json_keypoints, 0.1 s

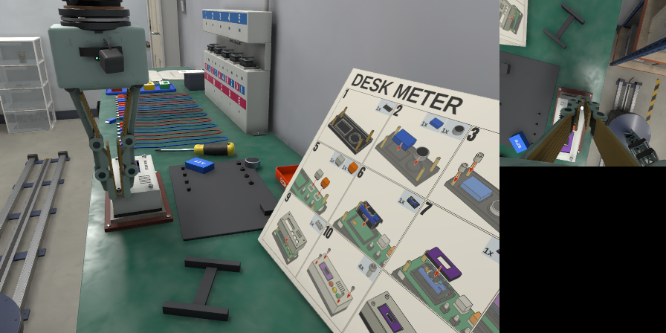R 749 176 79, -1 0 -100, -59 -81 1, 8. Base. Camera 1214 -178 346, -48 79 -40, 85 52 1
{"arm": {"points": [749.3, 176.4, 199.4, 756.7, 187.3, 79.3, 740.5, 165.0, 79.5]}, "base": [0.0, 0.0, 0.000]}

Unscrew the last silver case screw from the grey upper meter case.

{"arm": {"points": [749.2, 176.5, 199.4, 757.7, 192.0, 79.4, 740.2, 161.8, 79.4]}, "base": [0.1, 0.0, 0.000]}
